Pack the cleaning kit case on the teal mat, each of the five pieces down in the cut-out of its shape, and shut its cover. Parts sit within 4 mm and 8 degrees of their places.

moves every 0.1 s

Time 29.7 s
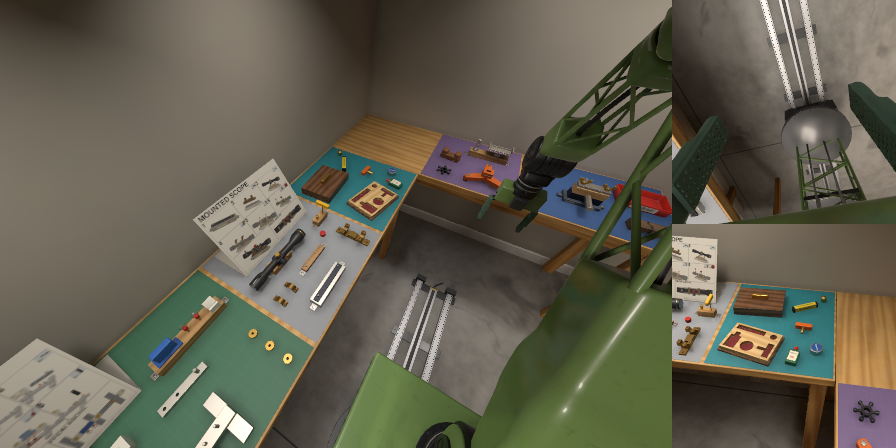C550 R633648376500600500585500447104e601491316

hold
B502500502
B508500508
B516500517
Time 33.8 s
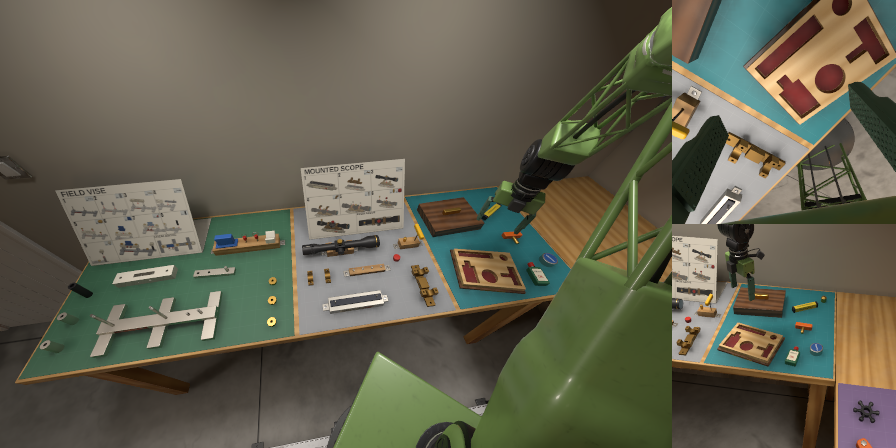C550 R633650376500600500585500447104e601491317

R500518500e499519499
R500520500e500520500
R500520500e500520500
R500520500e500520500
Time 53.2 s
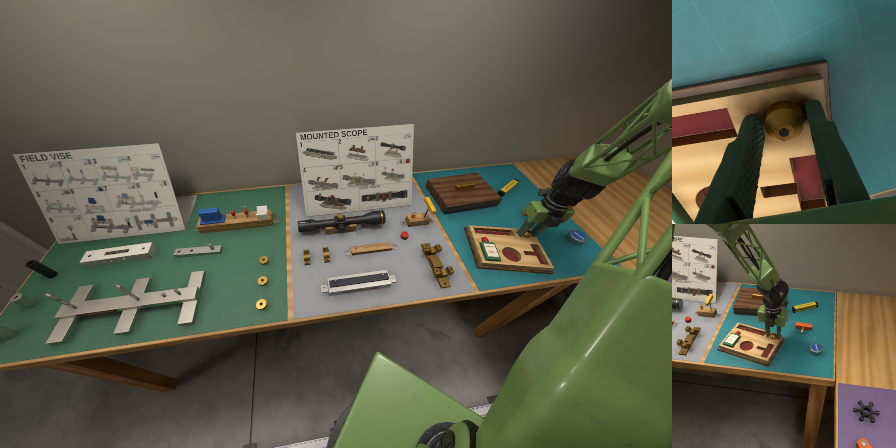C550 R663664374500600500600500497035e624505323

R500493500
R502484502
R510476512500499500500
R520474524500498500540
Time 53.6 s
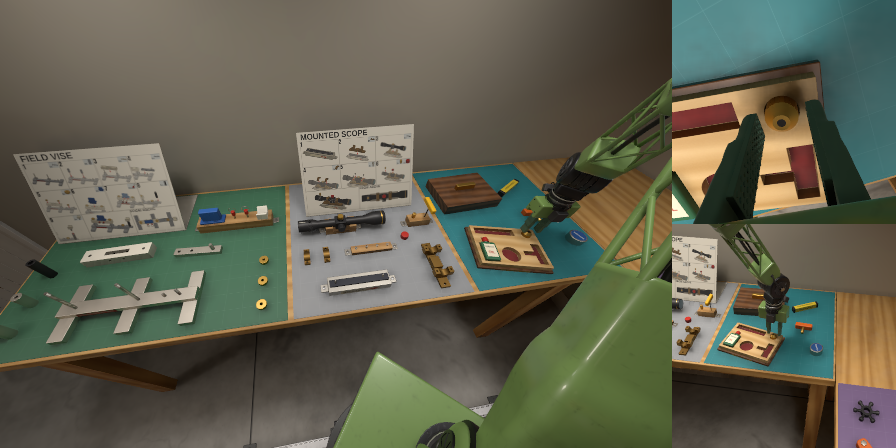C549 R665658377500600500600500497035e623503321

R529481535500497500540
R534491541500496500540
R536501545500496500540
R535506543501496500529
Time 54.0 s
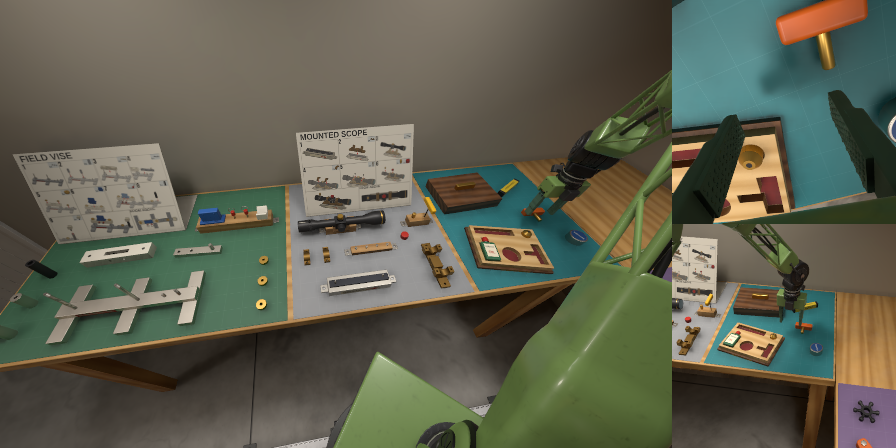C550 R679653393500600499600500503078e628511326

R529512536501496500500
R521518527
R511518515
R504514505
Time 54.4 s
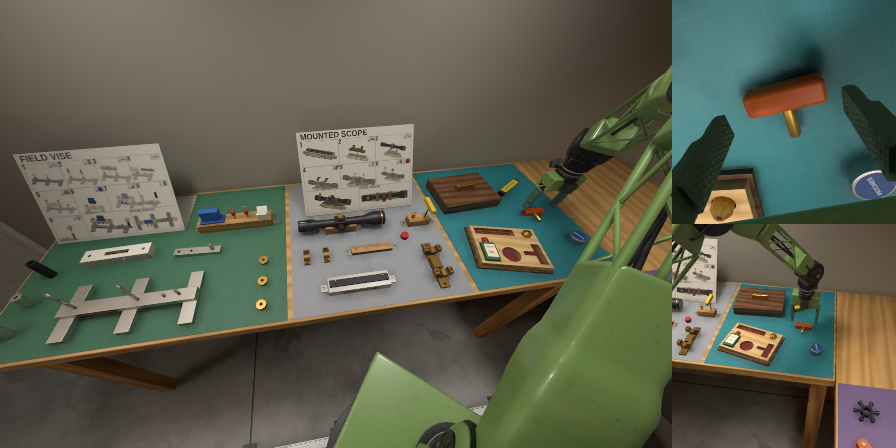C550 R688659405499600500600501506092e635522334

R501507501
hold
hold
hold
R500501500
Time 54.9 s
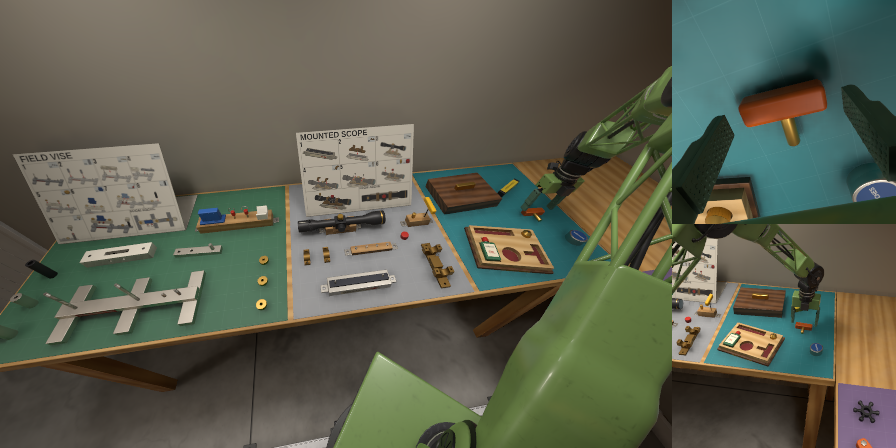C550 R689661405500600500600500506092e635523335

R499502500500499500500
R499504500
R499505500
R500506500
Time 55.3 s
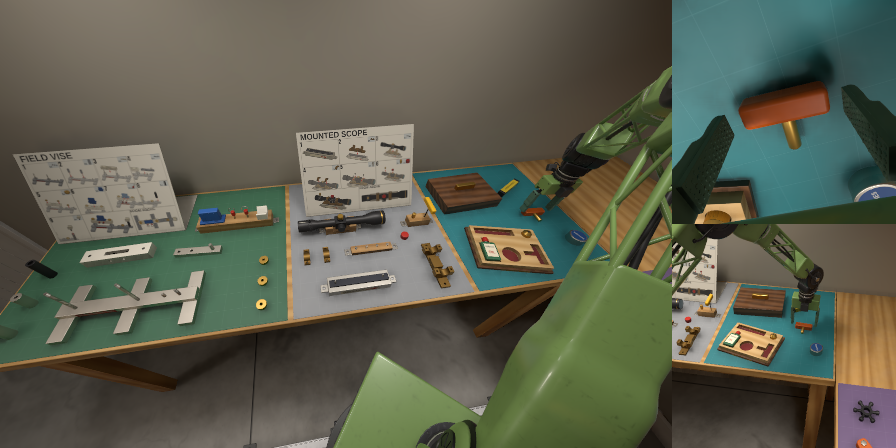C550 R688663405500600500600500507092e636524336

R500506500
R500506500
R500505500
R500505500
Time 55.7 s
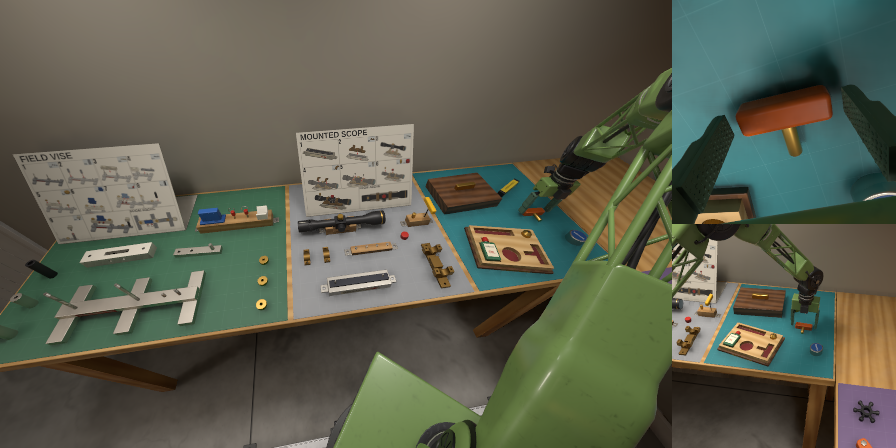C550 R689665405500600500600500507092e636525336

hold
hold
R500500500500499500472
hold
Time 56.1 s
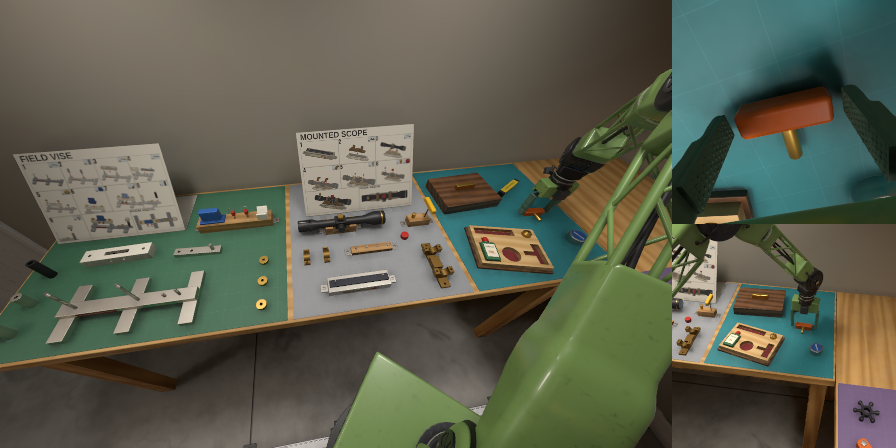C550 R689666405500600500600500508091e637526337

hold
hold
hold
hold
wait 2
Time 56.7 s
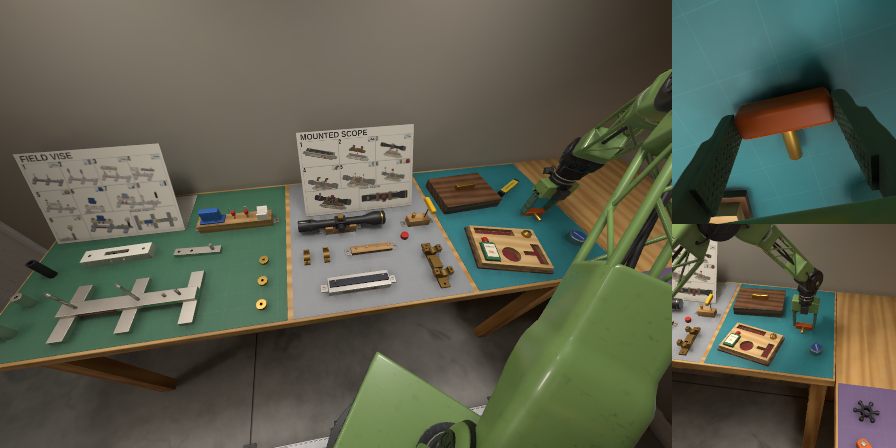C550 R689666405500600500600500508075e637526337

R500491500500501500500
R499482498500503500500
R496470492500512499500
R493465485500522500500
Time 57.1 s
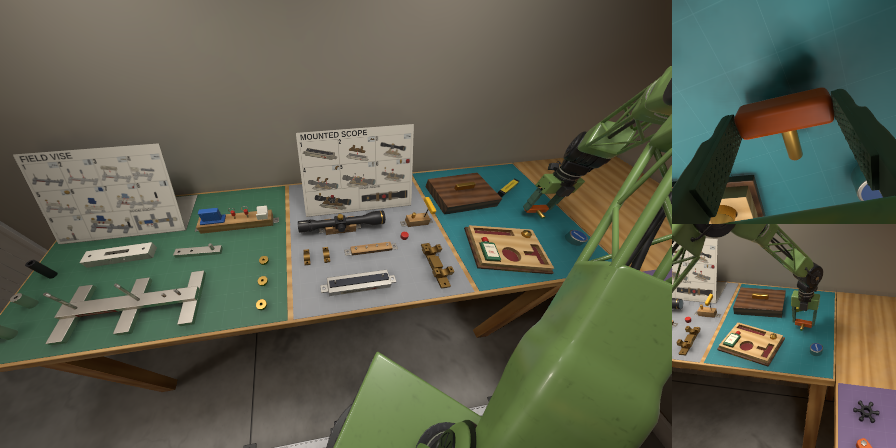C550 R688659404500600500600500499075e634521333

R487469474500529500500
R484481466500533500500
R482490463500536500500
R483495463499538501500
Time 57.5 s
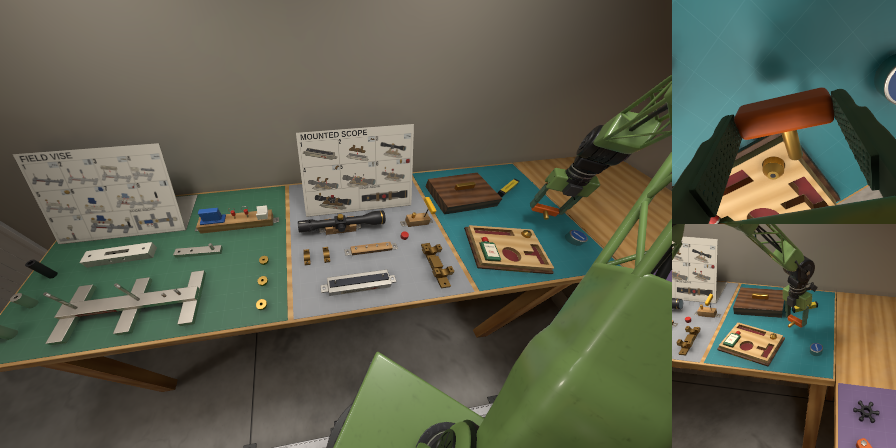C549 R681649391501600501588500452075e628508323

R483499463499538501500
R483500463500538500500
R482500462500538500500
R482500462500537501500
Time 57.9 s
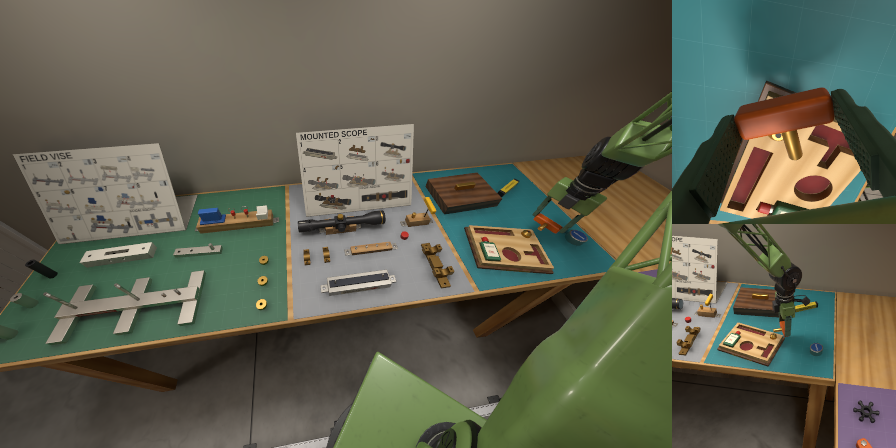C549 R674649374501600501547500412075e624500314

R482501461499536501500
R481503461499533500500
R483509466500527500500
R487515473500520500500
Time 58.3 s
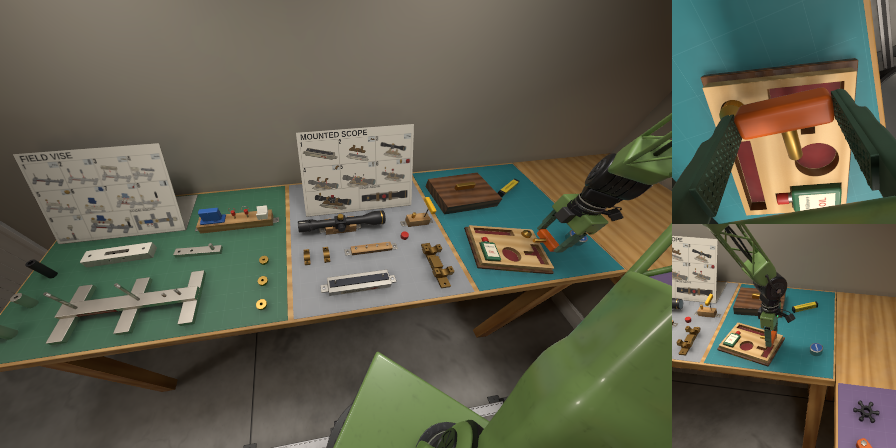C549 R666651358501600500500500400075e622494307

R494517485499511501500
R498514495
R500508500500500500500
hold
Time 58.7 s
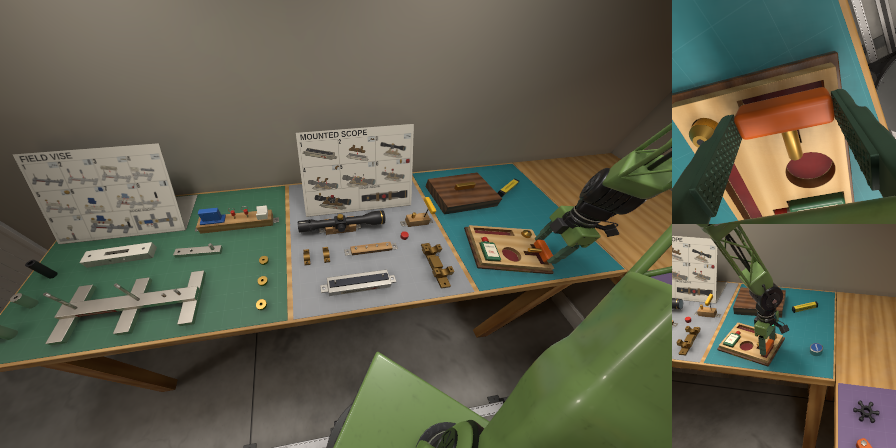C550 R664657354500600500490500400075e624496308

hold
hold
hold
R500502501
R500504501
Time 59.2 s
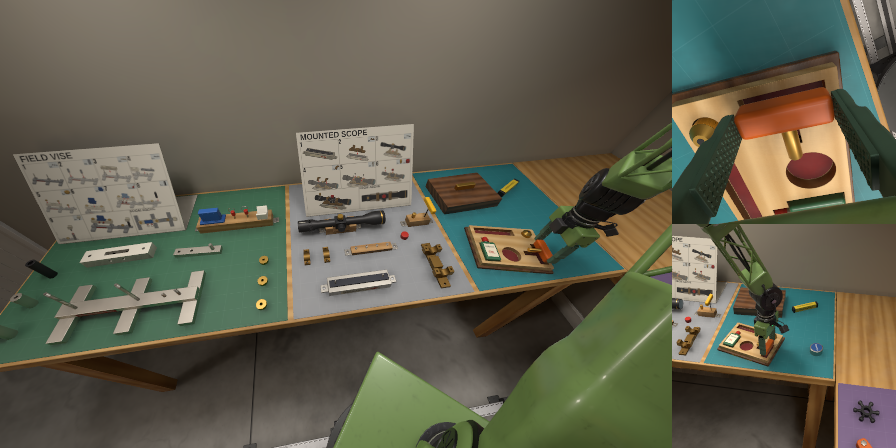C549 R664657354500600500490500400075e624496309

R500505501
R500504500
R500504500
R500505500
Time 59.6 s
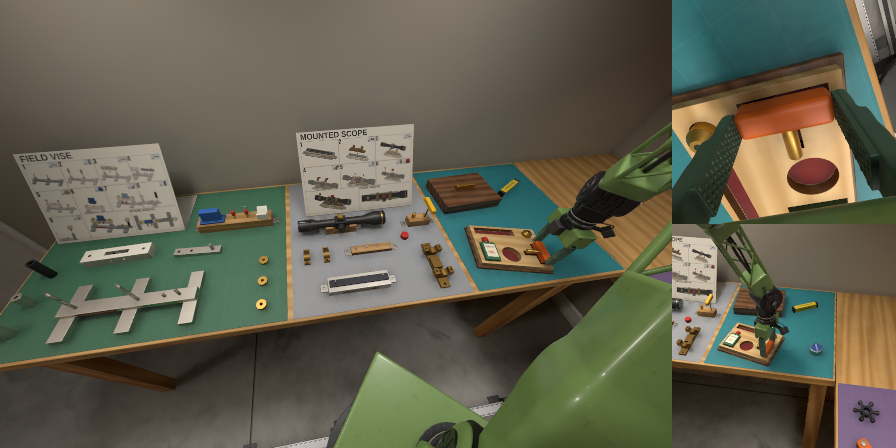C550 R664660355500600500490500400075e625497310

R500505500
R500505500
R499505500
R499505500
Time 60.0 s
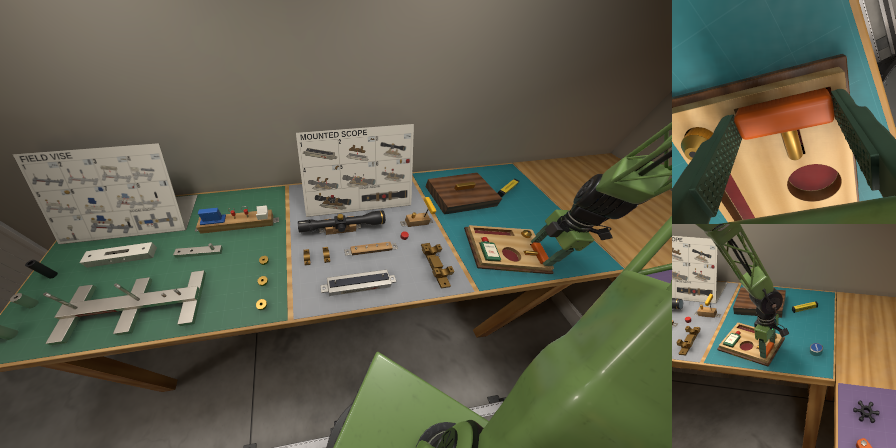C550 R664662355500600500490500400075e626499311

hold
hold
hold
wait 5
R500499500500500500510
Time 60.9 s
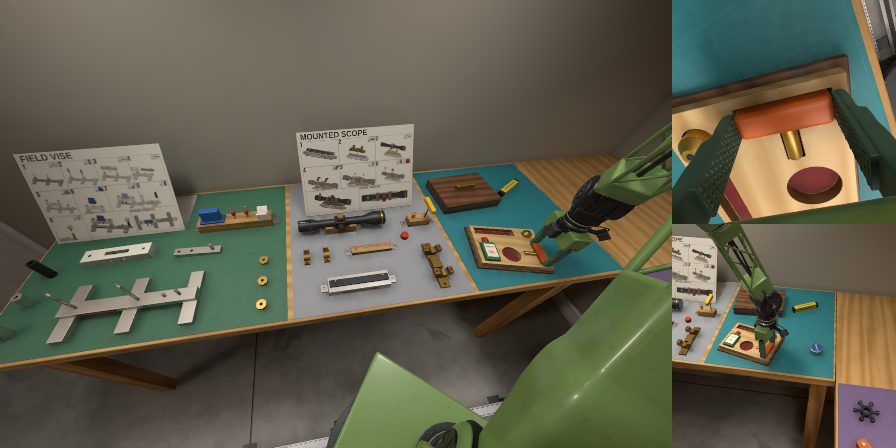C550 R664663355500600500490500400075e626499311

R500499500500500500508
R500499500
hold
hold
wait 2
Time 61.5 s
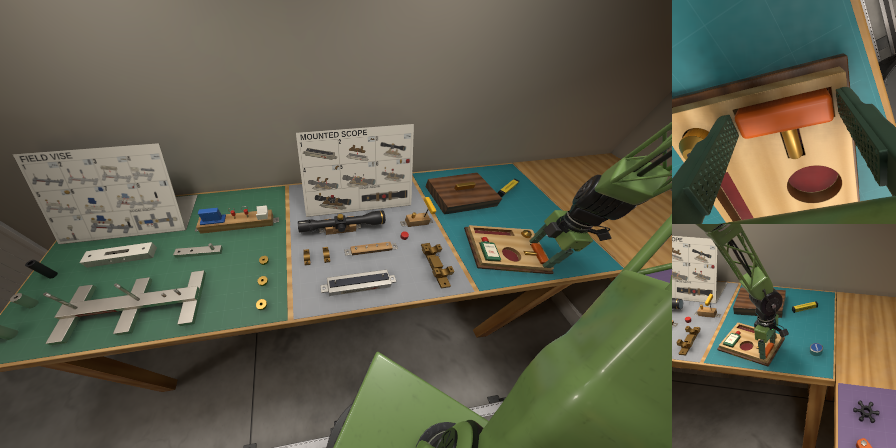C550 R664662355500600500490500400083e626499311

R500493500
R503485501
R515479506500497500500
R530480513500494500491
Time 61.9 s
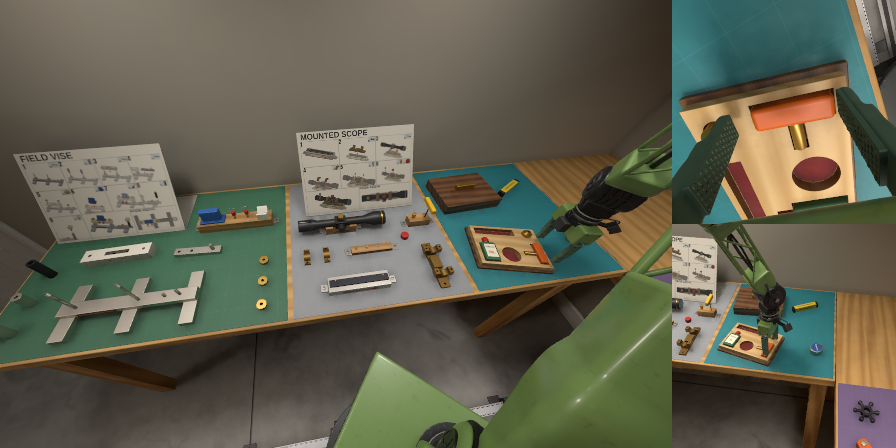C550 R668655357500600500493500400083e625496309

R541487518500492500500
R547494521500491500500
R549499522500490500500
R548500522500489500500
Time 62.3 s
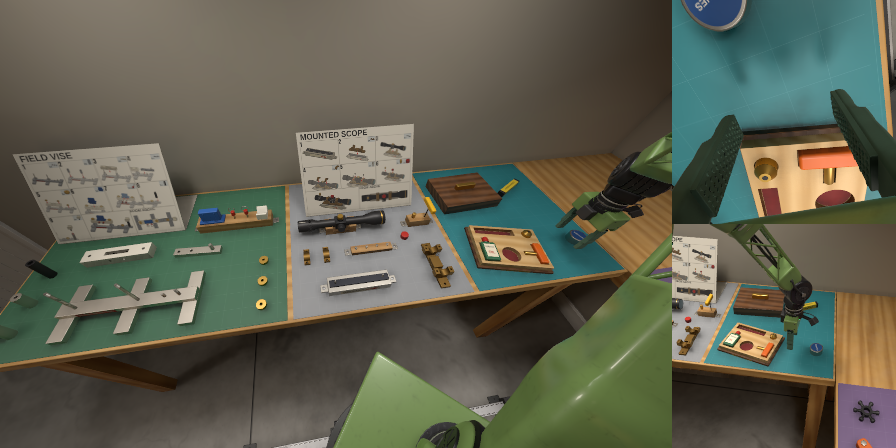C550 R688653365500600500508500400074e633502310

R548503521500489499500
R547507521500490499500
R539514517500492500500
R528519512501495500500
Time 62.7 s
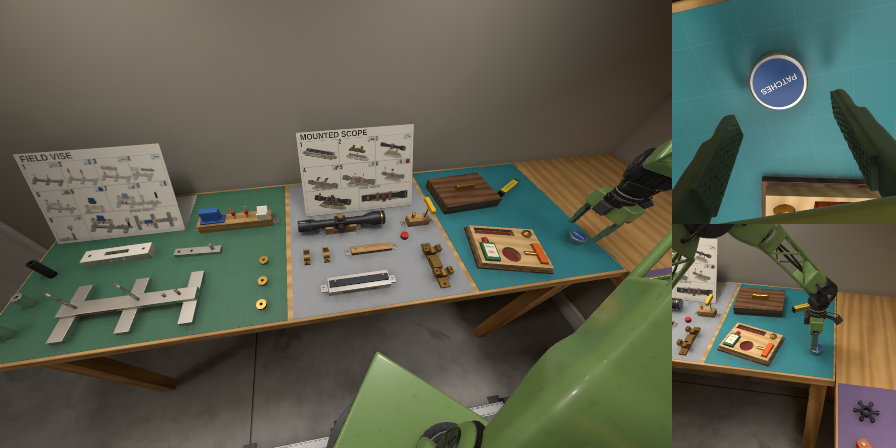C550 R707657373499600499521500402074e645513315

R514518507501497499500
R504513502
R500506500
hold
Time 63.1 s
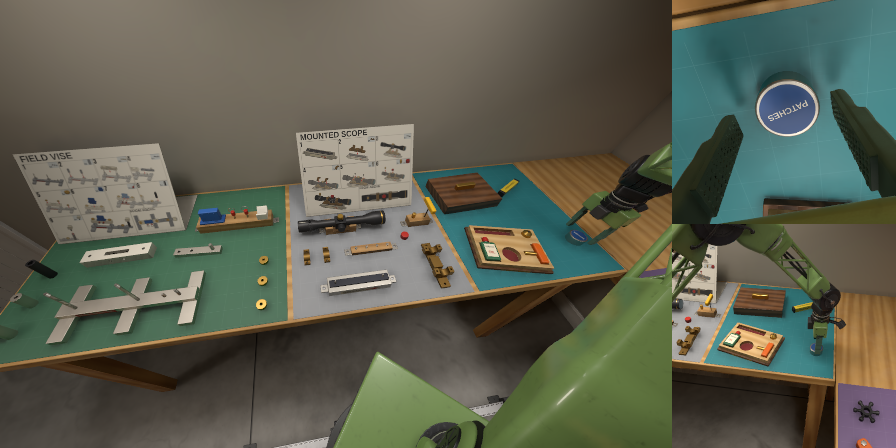C550 R709662374500600500523500403074e648518317

R500500500
hold
hold
R500502499
R500504499
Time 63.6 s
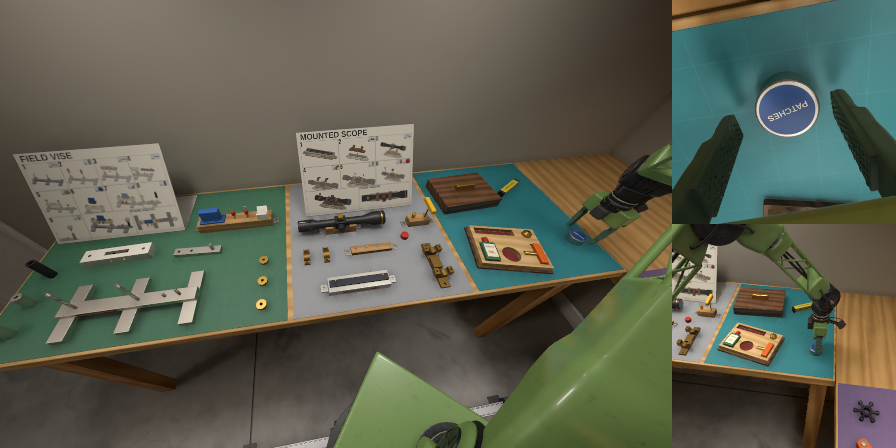C550 R709662374500600500523500403074e649518317

R500506499
R500506499
R500505499
R500505499
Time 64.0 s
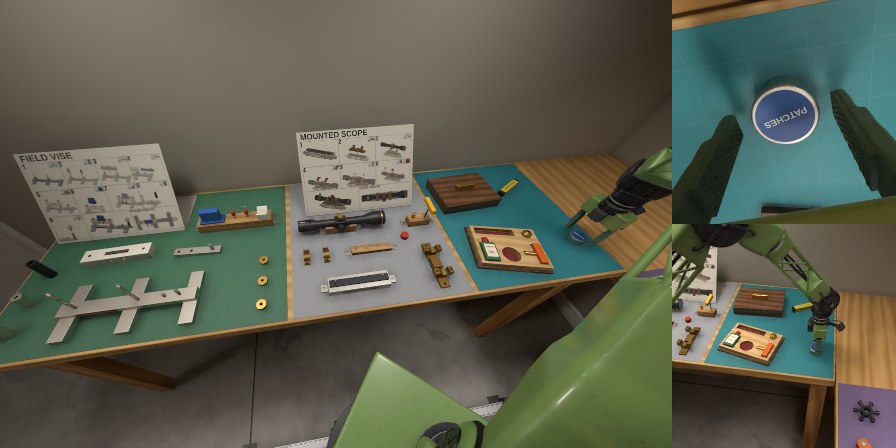C550 R709664374500600500523500403074e649519318

R500506500
R500506500
R500505500
hold
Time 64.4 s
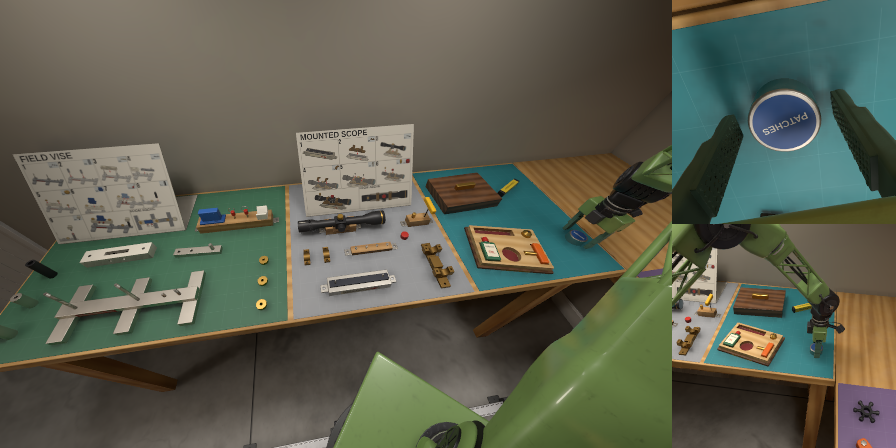C550 R709667374500600500523500403074e650520319

hold
R500500500500500500468
hold
hold
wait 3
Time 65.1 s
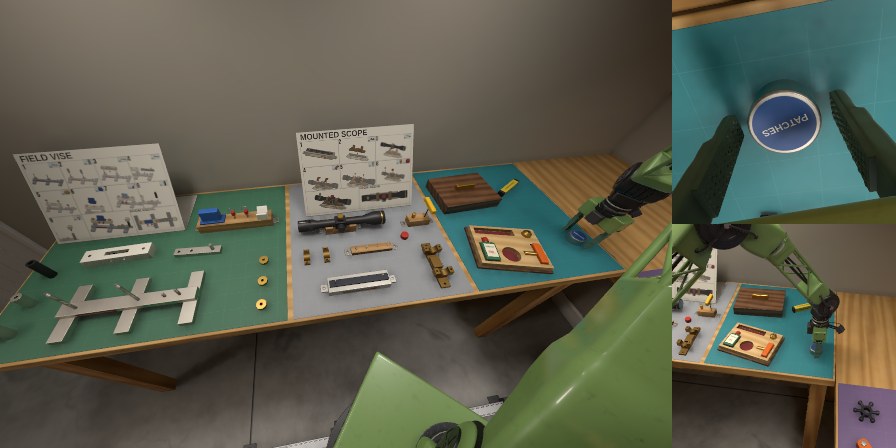C550 R709667374500600500523500403068e650521319

hold
hold
hold
hold
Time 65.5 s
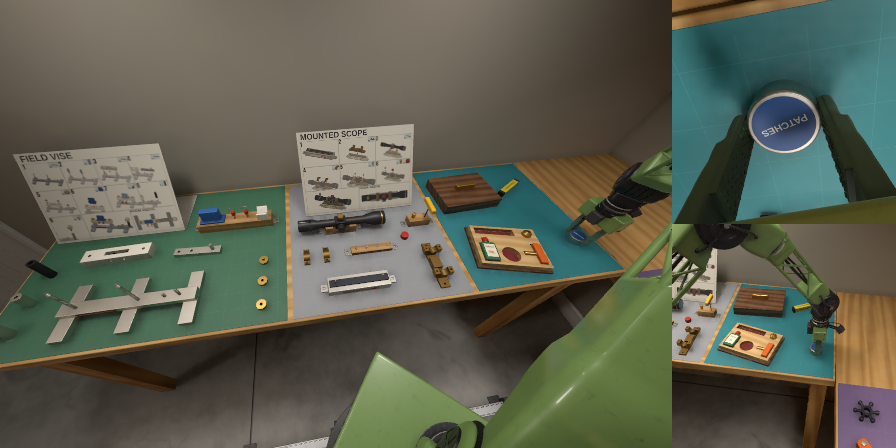C550 R709667374500600500523500403052e650521319

R500491500
R498480499
R488467496500498500500
R474461493500496500500
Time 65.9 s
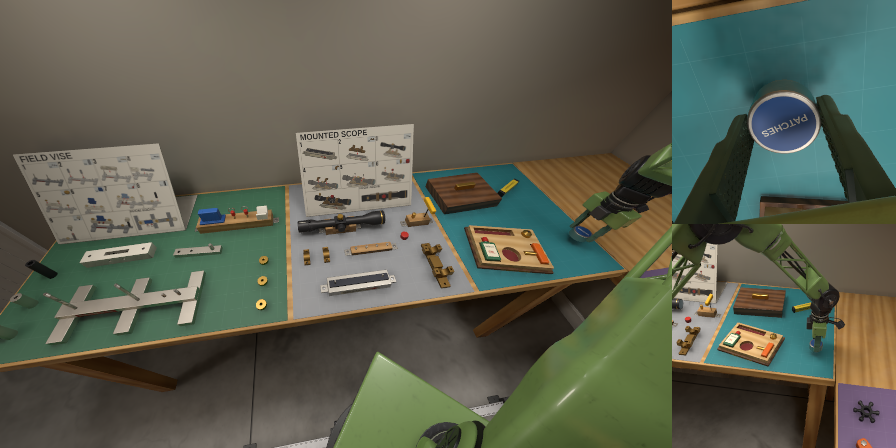C550 R707659373500600500524500403052e646515316

R457469488500495500500
R445483484499494501500
R440494482499493501500
R438498482500493501500
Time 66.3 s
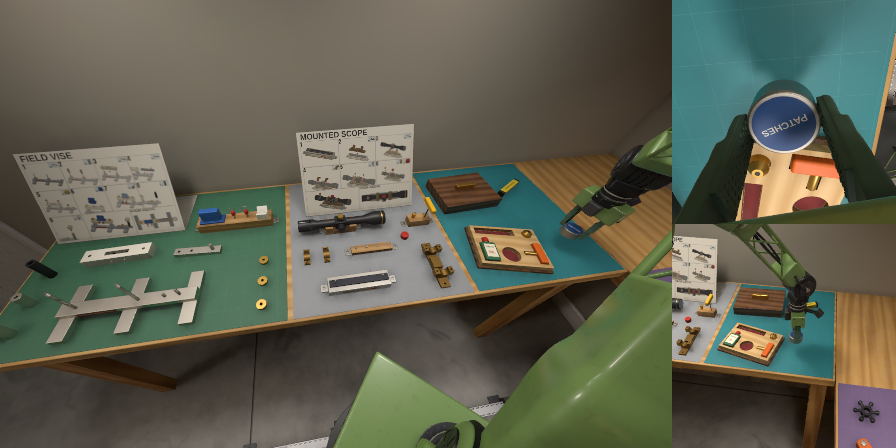C550 R685650367500600500533500406052e631501310

R438500482500493500500
R438500482499493500500
R438501482499493501500
R440503482500494501500
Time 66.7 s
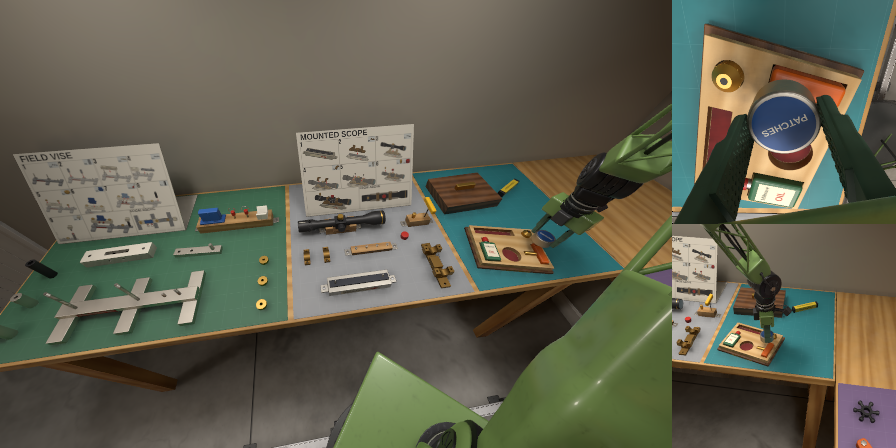C550 R658650359501600500543500410052e617492308

R450510485500495501500
R462515489500496501500
R480517495
R493514498
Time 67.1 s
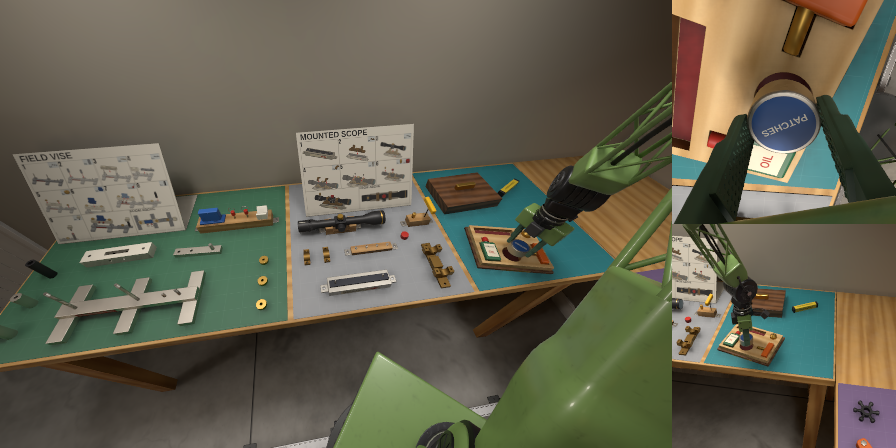C550 R641656355500600500548500412052e610490310

R500509500
hold
hold
R500500500
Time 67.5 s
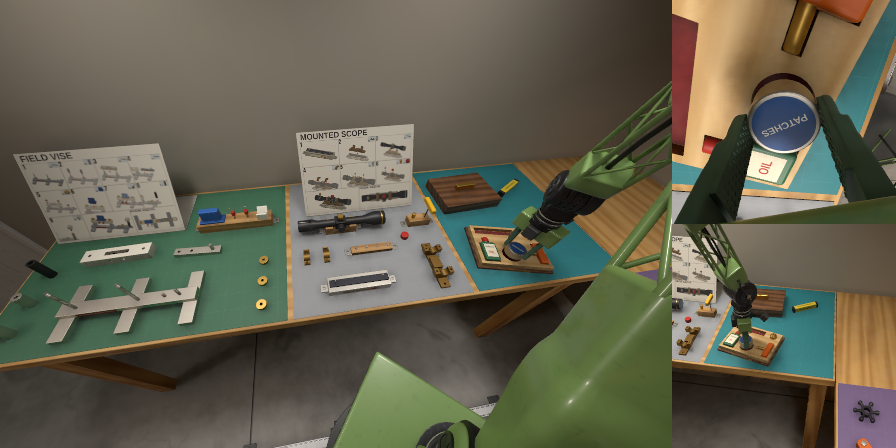C550 R641658355500600500548500412052e611492311

R500502500
R500504500
R500505500
R500505500
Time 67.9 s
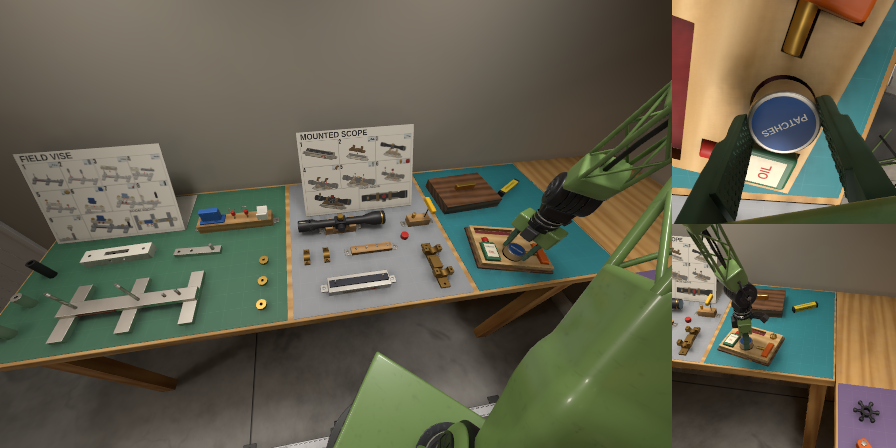C550 R641660354500600500548500412052e612493312

R500505500
R500505500
R500504500
R500505500
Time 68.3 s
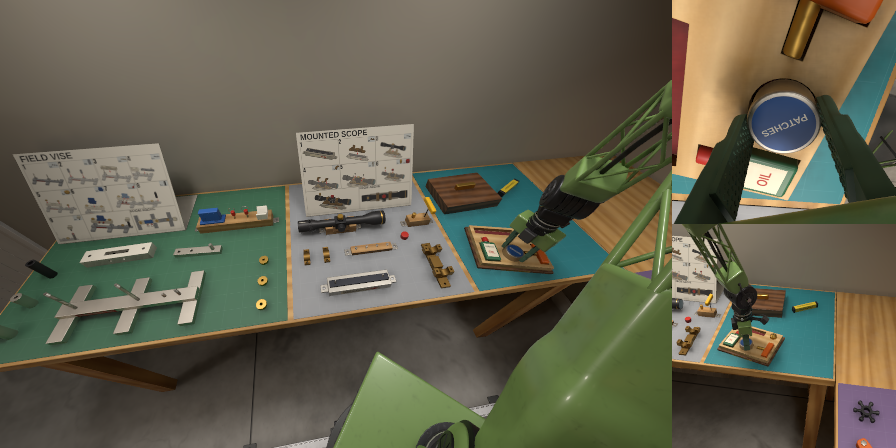C550 R641662355500600500548500412052e613494314

R500505500
R500505500
hold
hold
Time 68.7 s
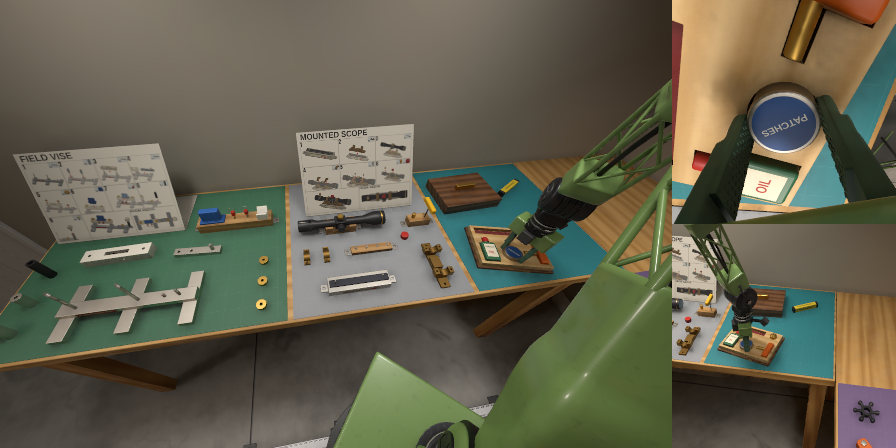C550 R641663355500600500548500412052e614495315

hold
R500500500500500500510
R500499500500500500509
hold
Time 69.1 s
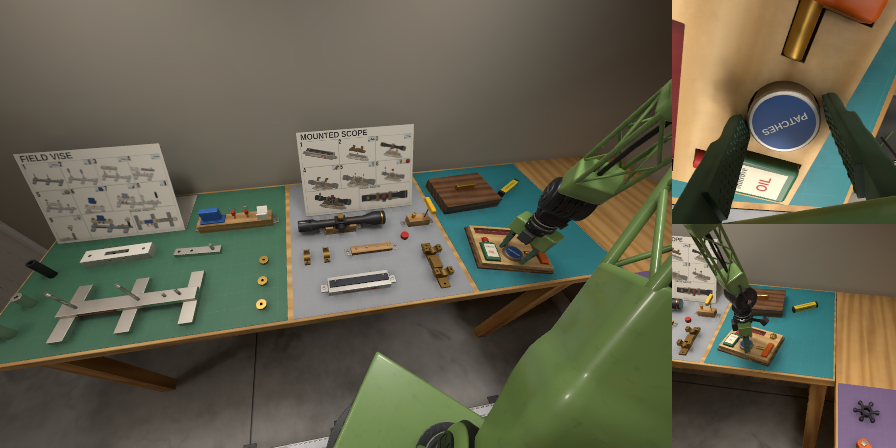C549 R641663355500600500548500412061e614495315

hold
hold
hold
R500492500
R501483503
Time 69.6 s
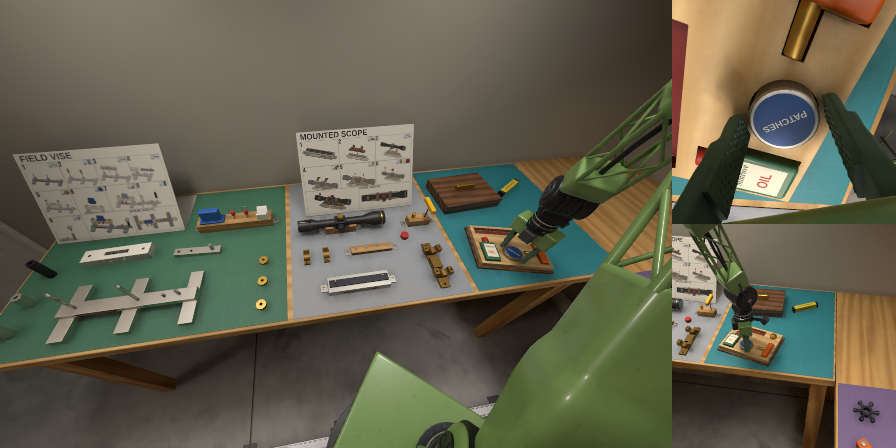C550 R641661355500600500548500412061e613494314

R508477517500499500500
R516478534500499500483
R521486546499498500500
R524493552500497500500
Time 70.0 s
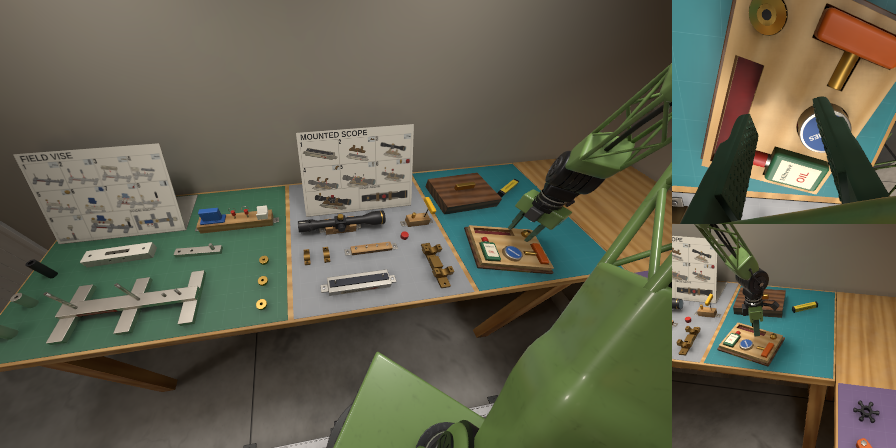C549 R648653370500600499550500413044e612494314

R525499556500497500500
R525500555500497500500
R525501555501497499500
R526501554501497499500
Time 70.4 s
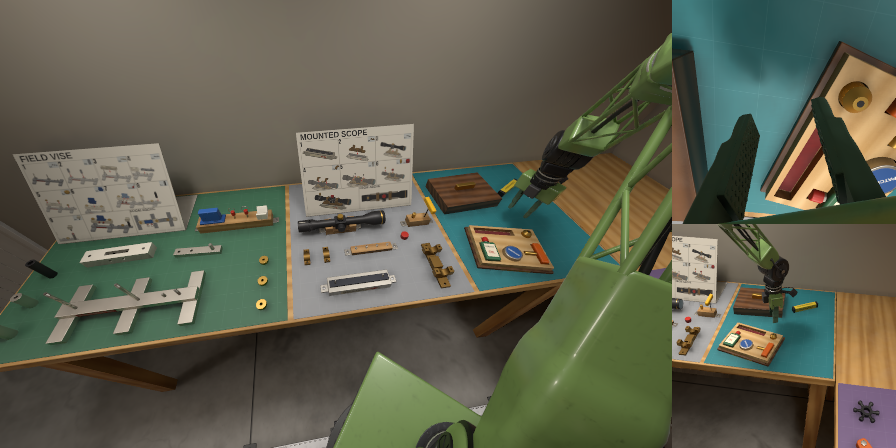C550 R660653394500600499554500416044e616504326

R526500555501497500500
R526501555501497500500
R525501555501497500500
R525501555500496499500
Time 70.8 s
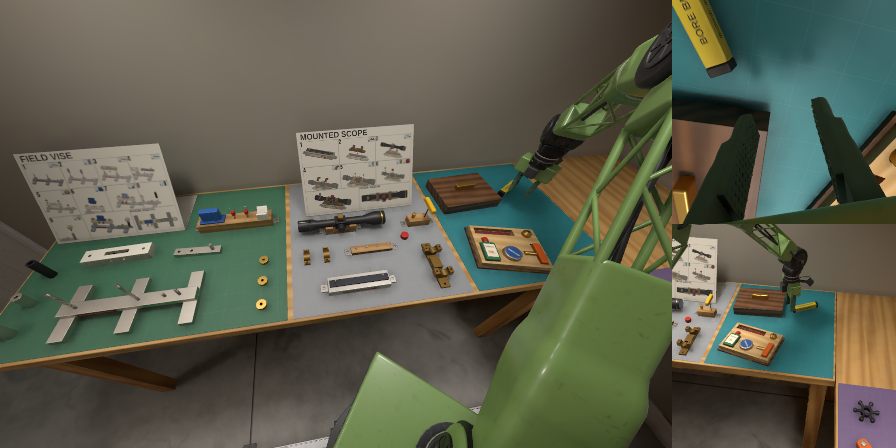C549 R671653418499600499558500418044e622518338

R526504555500497499500
R524508552501498500500
R520517541501498500500
R514524529
